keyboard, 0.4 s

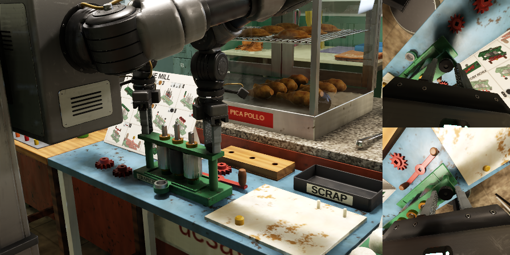R 36 400 1124, 0 100 0, 35 0 -94, 43. L -151 400 1307, 0 100 0, 12 0 99, 43. Base. Camera 557, -1 30 95, 100 5 0

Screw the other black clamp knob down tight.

R> q6 L> a1 q7
